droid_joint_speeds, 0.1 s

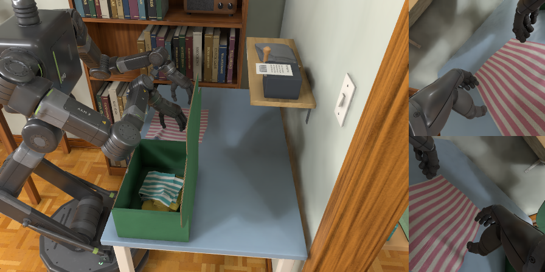R joints 55 4 -86 97 15 -94 86, 407 96 818, 2 0 -100, 100 1 2, 55, tips 15 12 124, 21 82 125, 4 82 125, -13 82 122, -28 85 109. L joints 5 34 -3 112 38 -71 -3, 436 294 816, 3 -1 -100, -95 31 -3, 55, tips 15 -12 125, 21 -82 125, 4 -82 126, -12 -83 122, -28 -85 109. Torso joints 311. Base. Camera 526 -984 1623, 1 78 -62, 100 0 1

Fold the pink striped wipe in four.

[-0.06, 0.02, -0.05, -0.10, -0.07, 0.12, 0.01, 0.42, 0.000, 0.000, 0.000, 0.000, 0.000, 0.000, 0.000, 0.000, 0.000, 0.000, 0.000, 0.000, 0.000, 0.000, 0.000, -0.05, -0.03, -0.02, -0.08, -0.03, 0.12, -0.05, 0.43, 0.000, 0.000, 0.000, 0.000, 0.000, 0.000, 0.000, 0.000, 0.000, 0.000, 0.000, 0.000, 0.000, 0.000, 0.000, 0.000, 0.000, 0.000, 0.00]
